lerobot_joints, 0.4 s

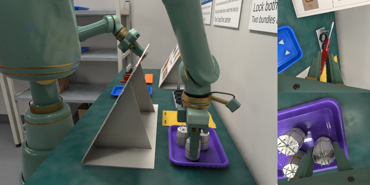R joints 67 79 -125 86 -101 35 43, 251 -548 37, 0 0 -100, -68 -74 0, 36. L joints 32 17 -59 104 39 -71 -71, 451 -47 194, 52 -51 -69, 20 -71 68, 12. Torso joints 465. Base. Camera -136 -860 360, 53 78 -33, 82 -57 -1
{"right_j1.pos": 66.9, "right_j2.pos": 78.9, "right_j3.pos": -124.8, "right_j4.pos": 85.7, "right_j5.pos": -101.1, "right_j6.pos": 34.7, "right_j7.pos": 43.4, "right_grip.pos": 33, "left_j1.pos": 32.1, "left_j2.pos": 16.6, "left_j3.pos": -58.6, "left_j4.pos": 104.3, "left_j5.pos": 39.2, "left_j6.pos": -70.8, "left_j7.pos": -71.1, "left_grip.pos": 11, "t1.pos": 465.4, "forward.pos": 0.0, "left.pos": 0.0, "turn_left.pos": 0.0}

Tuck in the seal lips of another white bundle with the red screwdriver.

{"right_j1.pos": 66.6, "right_j2.pos": 78.6, "right_j3.pos": -124.7, "right_j4.pos": 85.2, "right_j5.pos": -100.5, "right_j6.pos": 34.4, "right_j7.pos": 43.2, "right_grip.pos": 46, "left_j1.pos": 32.2, "left_j2.pos": 16.5, "left_j3.pos": -58.6, "left_j4.pos": 104.1, "left_j5.pos": 39.2, "left_j6.pos": -70.6, "left_j7.pos": -71.2, "left_grip.pos": 0, "t1.pos": 465.4, "forward.pos": 0.1, "left.pos": -0.2, "turn_left.pos": 0.0}
